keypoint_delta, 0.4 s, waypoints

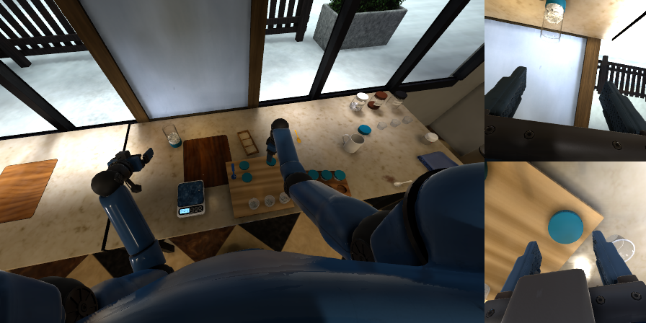R 169 806 559, 0 100 0, 57 0 82, 68. L -422 581 408, -15 53 83, -98 0 -18, 94. Base. Head -10 57. Camera 894, 0 84 54, 100 0 0

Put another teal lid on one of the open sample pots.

R501558499 L500500500 B500500500 E500500
